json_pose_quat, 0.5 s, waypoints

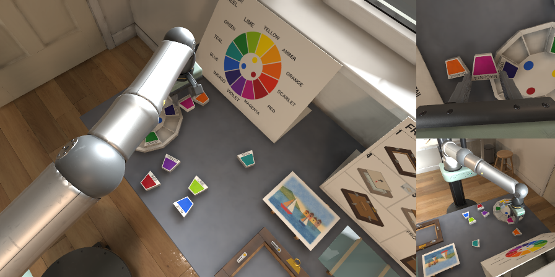R 718 208 71, -1 0 -100, -100 8 1, 50. Camera 457 -178 771, 29 30 -91, 76 -65 3
{"arm": {"position": [0.718, 0.208, 0.071], "rotation": [0.003, 0.679, -0.734, -0.002], "gripper": 0.050}}

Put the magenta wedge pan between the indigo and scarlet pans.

{"arm": {"position": [0.696, 0.275, 0.070], "rotation": [-0.009, 0.466, -0.884, -0.008], "gripper": 0.040}}
